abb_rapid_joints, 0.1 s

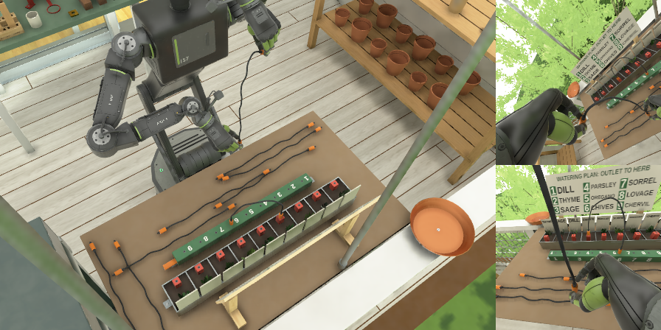R joints 69 44 -88 134 27 -67 124, 407 -17 963, 6 64 -76, 98 -19 -9, 11, tips 15 29 124, 15 65 125, 6 44 74, -10 40 66, -22 39 60. L joints 144 25 -91 100 103 -102 68, 383 84 1321, 1 20 -98, -100 -2 -2, 2, tips 16 -35 124, 16 -57 125, 7 -45 62, -11 -43 55, -22 -42 51. Torso joints 442. Base. Camera 1137 -503 2206, -43 31 -85, 55 83 3
T_ROB_R: MoveAbsJ [68.5,44.1,-87.7,133.8,27.2,-66.9,124.5], vmax, fine, tool0;
T_ROB_R: g_MoveTo 10.5;
T_ROB_R: Set_thumb [14.8,28.8,124.2];
T_ROB_R: Set_index [15.3,64.9,125.1];
T_ROB_R: Set_middle [6.4,43.9,74.1];
T_ROB_R: Set_ring [-9.9,40.3,65.9];
T_ROB_R: Set_little [-21.6,39.0,59.9];
T_ROB_L: MoveAbsJ [144.4,25.2,-91.2,100.2,102.5,-102.5,68.5], vmax, fine, tool0;
T_ROB_L: g_MoveTo 1.5;
T_ROB_L: Set_thumb [15.8,-34.9,123.7];
T_ROB_L: Set_index [15.9,-57.5,124.9];
T_ROB_L: Set_middle [6.8,-45.3,62.4];
T_ROB_L: Set_ring [-10.5,-43.2,55.4];
T_ROB_L: Set_little [-22.5,-41.5,50.8];
Set_torso [441.9];
Set_base [0.0,0.0,0.0];

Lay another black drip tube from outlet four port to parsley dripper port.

T_ROB_R: MoveAbsJ [68.6,44.0,-87.6,133.4,27.4,-66.8,124.3], vmax, fine, tool0;
T_ROB_R: g_MoveTo 4.7;
T_ROB_R: Set_thumb [14.7,33.3,124.3];
T_ROB_R: Set_index [15.2,61.4,125.1];
T_ROB_R: Set_middle [6.4,43.8,74.2];
T_ROB_R: Set_little [-21.4,39.0,60.0];
T_ROB_L: g_MoveTo 0.5;
T_ROB_L: Set_thumb [18.0,-47.0,119.6];
T_ROB_L: Set_index [18.0,-45.6,120.5];
T_ROB_L: Set_middle [6.7,-45.3,61.8];
T_ROB_L: Set_ring [-10.6,-43.4,54.9];
T_ROB_L: Set_little [-21.5,-42.0,50.4];
Set_base [-0.1,-0.1,0.0];
